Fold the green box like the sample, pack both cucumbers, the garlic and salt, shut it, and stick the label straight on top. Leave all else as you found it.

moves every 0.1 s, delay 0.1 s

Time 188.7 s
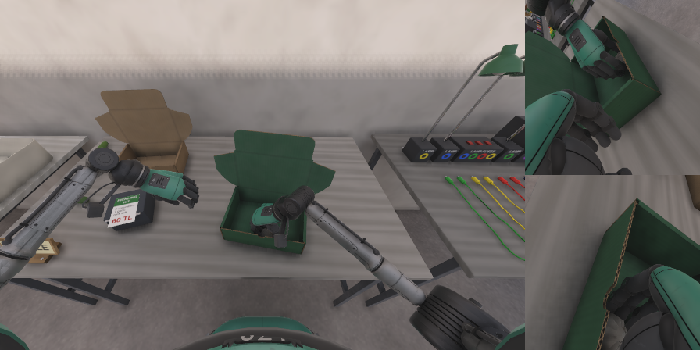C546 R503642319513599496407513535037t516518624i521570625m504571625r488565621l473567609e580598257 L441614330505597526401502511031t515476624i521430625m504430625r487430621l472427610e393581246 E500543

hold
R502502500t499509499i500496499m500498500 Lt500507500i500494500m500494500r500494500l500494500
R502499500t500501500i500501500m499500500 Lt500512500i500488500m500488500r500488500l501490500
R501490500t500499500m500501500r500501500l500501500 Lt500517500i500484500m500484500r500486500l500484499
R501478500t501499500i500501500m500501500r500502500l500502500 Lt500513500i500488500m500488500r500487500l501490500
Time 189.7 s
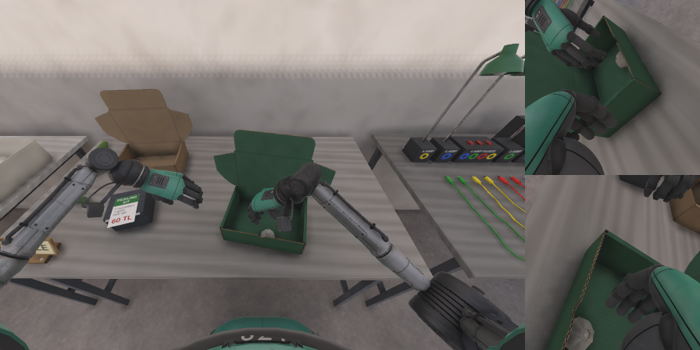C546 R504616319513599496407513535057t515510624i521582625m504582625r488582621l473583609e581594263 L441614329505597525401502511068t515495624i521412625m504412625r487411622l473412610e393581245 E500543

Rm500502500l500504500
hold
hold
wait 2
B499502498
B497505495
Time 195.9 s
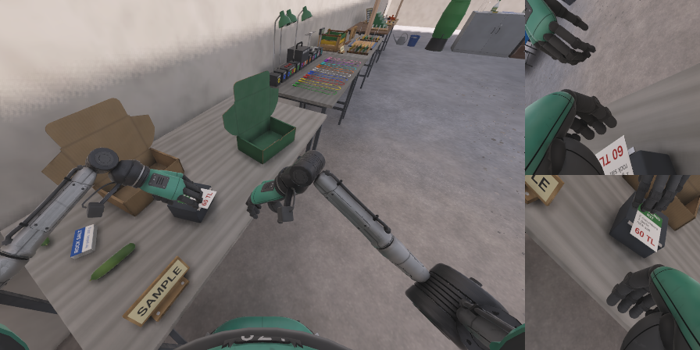C546 R504615319513599496407514535058t515510624i521583625m504583625r488584622l473586609e581593264 L441614329505597525401502511068t515495624i521412625m504412625r487411622l474413610e393581245 E500543

hold
hold
hold
L486501511500494501500
L470503520501487502500
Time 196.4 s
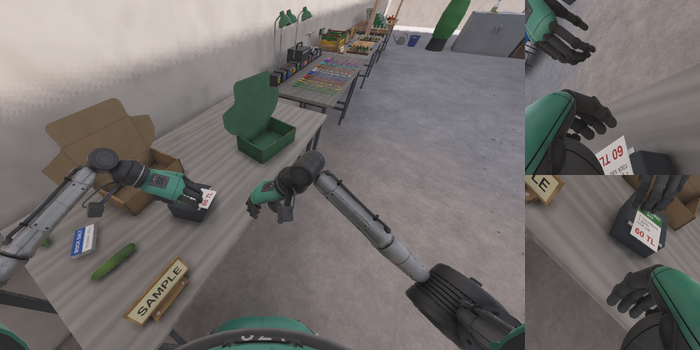C546 R504615319513599496407514535058t515510624i521583625m504583625r488584622l473586609e581593264 L441614329505597525401502511068t515495624i521412625m504412625r487411622l474413610e393581245 E500543

L454503514502482502500
L446504500502481502500
L443504491502481502500
L443504489502481502500
L443504490502480502500
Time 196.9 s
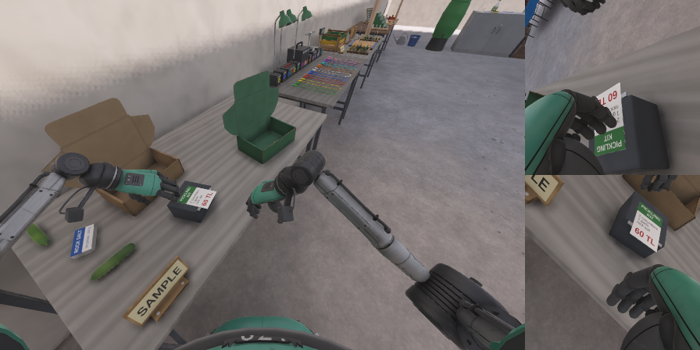C546 R504615319513599496407514535058t515510624i521583625m504583625r488584622l473586609e581593264 L416616332494596528402499480068t515495624i521412625m504412625r487411622l474413610e387577234 E500543

L443504491502480502500
L443505491502480502500
L443505490501481503500
L443506490501481503500
L444506491502481502500
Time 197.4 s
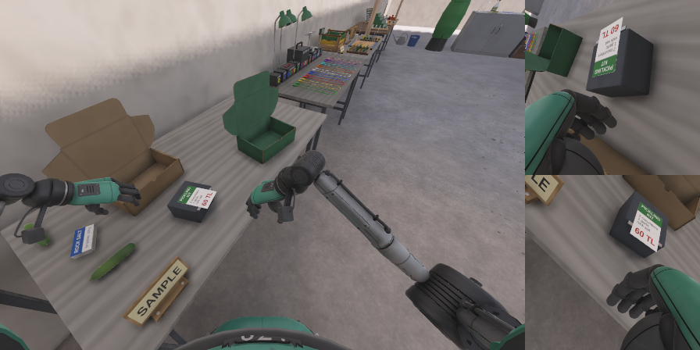C546 R504615319513599495407514535058t515510624i521583625m504583625r488584622l473586609e581593264 L387618327481595526415498448068t515495624i521412625m504412625r487411622l474413610e386575223 E500543

L444507492502480502500
L444506492502480502500
L443506493501480502500
L443506493501481502500
L443506495502481502500
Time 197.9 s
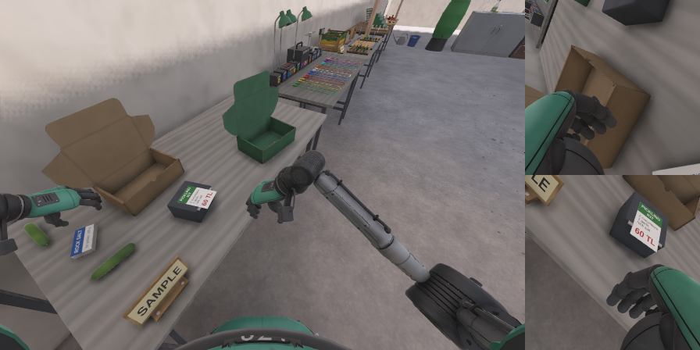C546 R504615319513599496407514535058t515510624i521583625m504583625r488584622l473586609e581593264 L357622323471593521438498422068t515495624i521412625m504412625r487411622l474413610e387576220 E500543

L443506495502481502500
L443506496501481502500
L443506497501481502500
L443506498501481503500
L447505498501482502500
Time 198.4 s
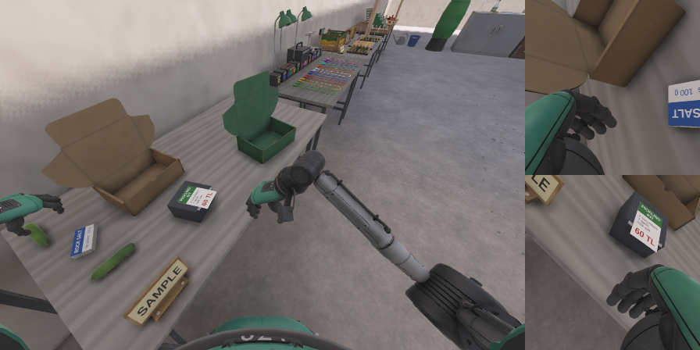C546 R504615319513599496407514535058t515510624i521583625m504583625r488584622l473586609e581593264 L328625320463592512467499406068t515495624i521412625m504412625r487411622l474413610e385574228 E500543

L465502499501488502500
L486500500
hold
hold
hold
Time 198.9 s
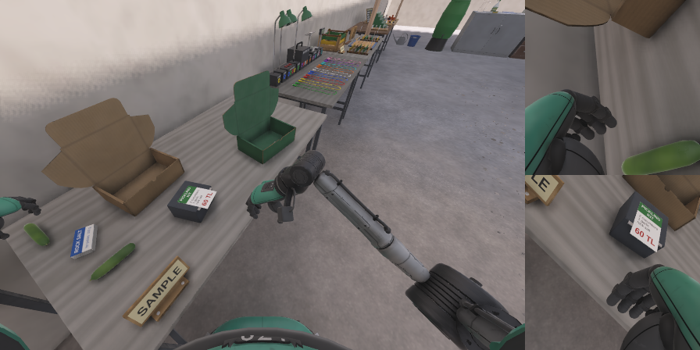C546 R504615319513599496407514535058t515510624i521583625m504583625r488584622l473586609e581593264 L316626319460591508480500402068t515495624i521412625m504412625r487411622l474413610e384573232 E500543

hold
hold
L501500501
hold
hold
hold
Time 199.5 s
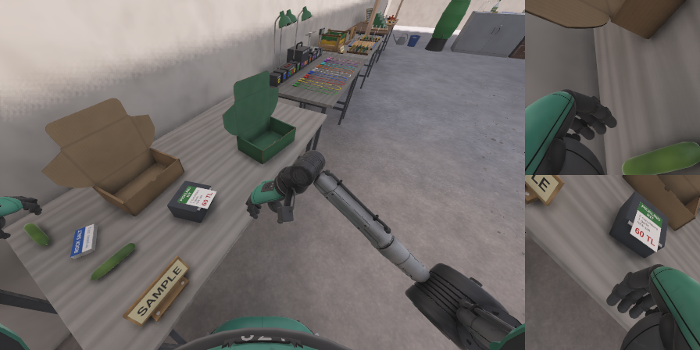C546 R504615319513599496407514535058t515510624i521583625m504583625r488584622l473586609e581593264 L316626320460591508480500402068t515495624i521412625m504412625r487411622l474413610e384573232 E500543

L500516499500502500500t500494500i500505500m500505500r500505500l499501499
L501532498500504500500
L502539497500504500500t500494500i500505500m500505500r500505500l499500499
L501534498500503500500t500495500i500502500m500501500r500503500l499500499
L500527499t501484499i500508500m500504500l499499498
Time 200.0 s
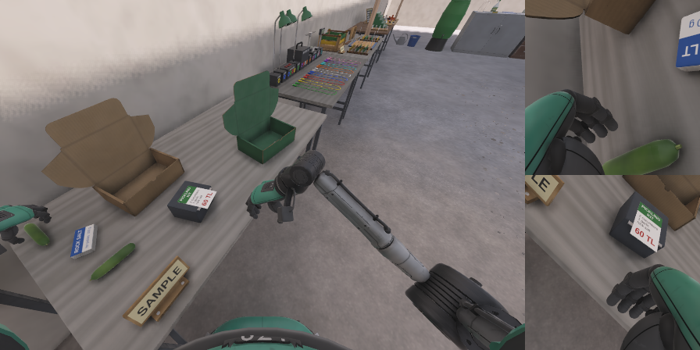C546 R504615319513599496407514535058t515510624i521583625m504583625r488584622l473586609e581593264 L316639319461591510475500403056t515488624i521418625m504417625r487417622l474418611e387576237 E500543

L501520500t500496500i500502500m500501500l499496498
L500510500t500504500i500499500m500501500r500501500l499498498
hold
Ll500501500
Li501496500
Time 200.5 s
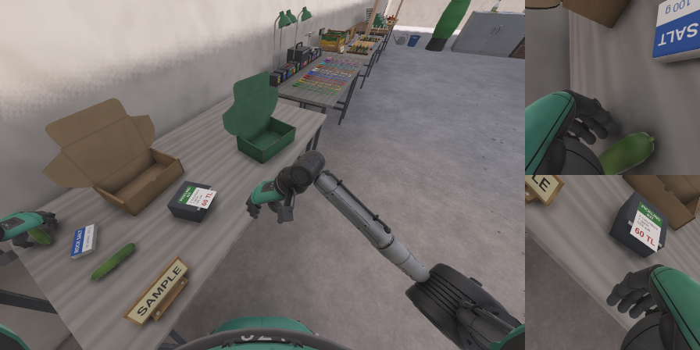C546 R504615319513599496407514535058t515510624i521583625m504583625r488584622l473586609e581593264 L316644319460591510475500403053t515487624i520421625m504418625r487418622l472416609e388577241 E500543

hold
Lt500494500i501505500m500505500r500506500l500506500
Lt500488500i500511500m500511500r500511500l500511500
Lt500488500i500512500m500512500r500512500l500511500
Lt500489500i500512500m500512500r500512500l500512500
Lt500491500i501512500m500512500r500511500l500511500
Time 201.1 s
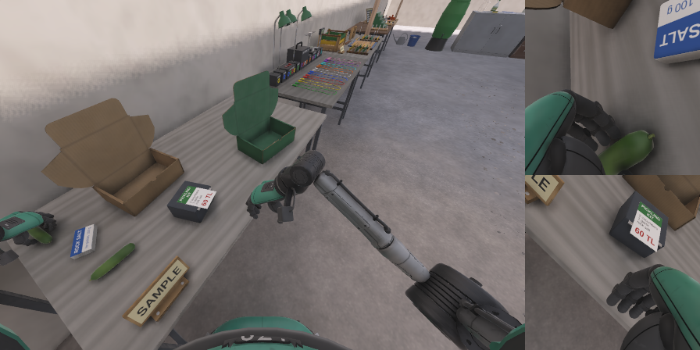C546 R504615319513599496407514535058t515510624i521583625m504583625r488584622l473586609e581593264 L316644319460591510475500403028t515475624i520432626m504432626r487433622l472431609e388577241 E500543

Lt500491500i501505500m500505500r500505500l500505500
Lt500503500i500506500m500499500r500504500l500504500
Lt500496498i500503499m500503498r500501500l500504500
Lt500491497i500505498m500505498r500502499
Lt501485496i500506497m500505498r500502499
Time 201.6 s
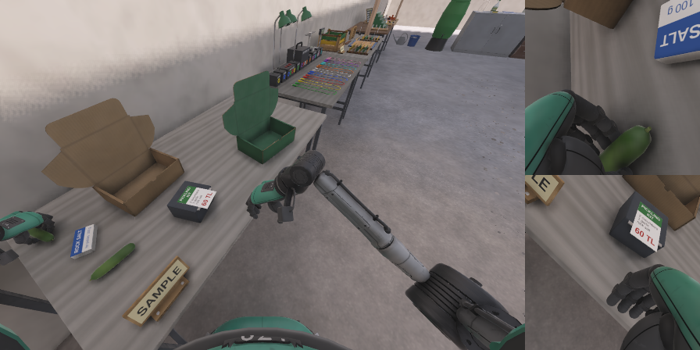C546 R504615319513599496407514535058t515510624i521583625m504583625r488584622l473586609e581593264 L316644319460591510475500403024t516474624i521435626m504434625r487437622l472439609e388577241 E500543

Li500507498
hold
L500499499m500505499
L500494499t499489497
L500485499
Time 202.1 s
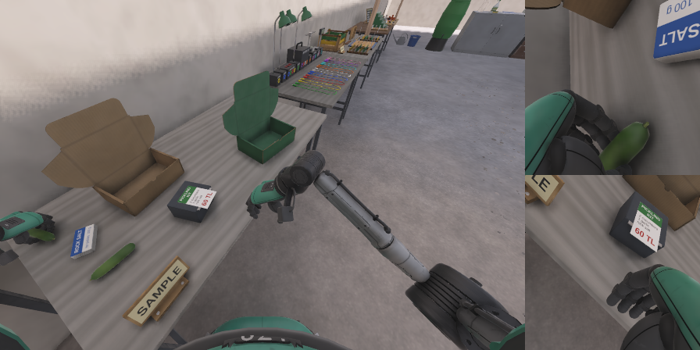C546 R504615319513599496407514535058t515510624i521583625m504583625r488584622l473586609e581593264 L316643319461591510475500403023t516473624i521435625m504435626r487438621l472439609e388577240 E500543

L500474499t499492499i500505499m500504499
L500466499
L499461500t499491498
L500469500t500489497i500506498
L500483500t500488497m501505498
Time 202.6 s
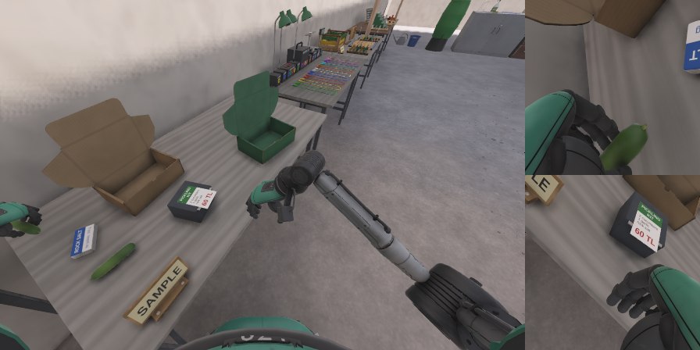C546 R504615319513599496407514535058t515510624i521583625m504583625r488584622l473586609e581593264 L316628319460591510475500403023t516473624i521436625m504434626r487438621l472439609e385573233 E500543

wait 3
L500499500
hold
L499498499
hold
hold
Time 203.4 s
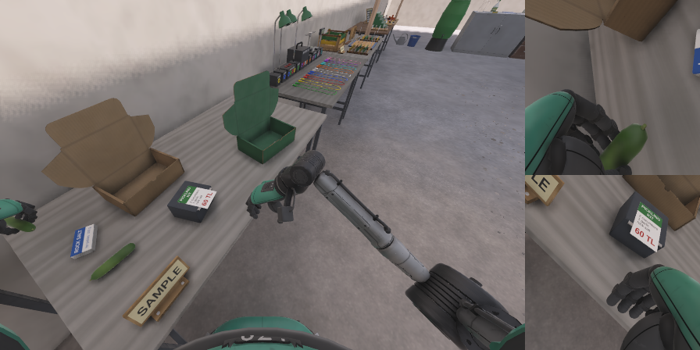C546 R504615319513599496407514535058t515510624i521583625m504583625r488584622l473586609e581593264 L316627319461591510475500403023t516473624i521436625m504434626r487438621l472439609e384573233 E500543

hold
R504512484498499500500 L523496503500501499500
R508523468497498500500 L545492506499503497500
R511530459496498499500 L558489506498504497500
R511527462496498499500 L558487506498504497500
